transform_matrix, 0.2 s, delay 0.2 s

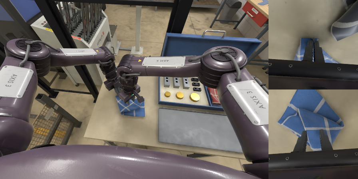R 439 70 59, 0 -1 -100, -76 65 -1, 29. L 505 158 19, -27 -27 -92, 70 -71 0, 3. Base. Head 7 56. Camera 128 10 648, 56 7 -83, 12 -99 0
right matrix: -0.647 -0.762 0.002 0.439 -0.762 0.647 -0.005 0.070 0.003 -0.005 -1.000 0.059; gripper: 0.029
left matrix: 0.660 0.699 -0.274 0.505 0.645 -0.715 -0.271 0.158 -0.386 0.003 -0.923 0.019; gripper: 0.003
base: 0.000 0.000 0.000
head: 0.121 0.969

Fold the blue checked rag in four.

right matrix: -0.647 -0.762 0.002 0.440 -0.762 0.647 -0.005 0.071 0.003 -0.005 -1.000 0.041
left gripper: 0.004
base: 0.000 0.000 0.001
